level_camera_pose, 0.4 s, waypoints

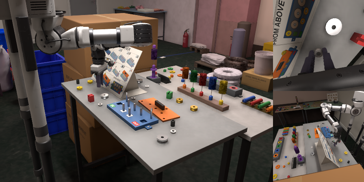R -204 496 1313, 0 100 0, -32 0 -95, 22. Base. Camera 550, 0 38 93, 100 0 0
R449624578500600500468500405022 B500500500

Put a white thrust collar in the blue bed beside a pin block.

R475617546500600500433500426000
